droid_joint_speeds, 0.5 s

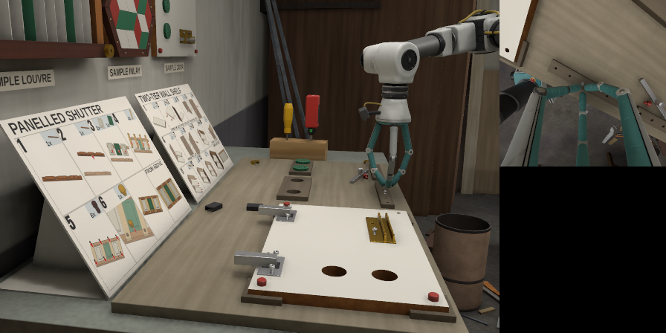R joints 81 113 -91 125 -93 79 -51, 247 -468 58, 0 0 -100, -45 -89 0, 9, tips 0 -11 200, 9 5 199, -9 5 199. Torso joints 371. Base. Camera 890 503 360, -28 -93 -23, -96 29 1

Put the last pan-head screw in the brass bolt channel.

[-0.01, -0.03, -0.03, -0.02, -0.02, -0.03, 0.01, 0.93, 0.000, 0.000, 0.000, 0.000, 0.000, 0.000, 0.000, 0.000, 0.000, 0.000, 0.000, 0.000, 0.000]
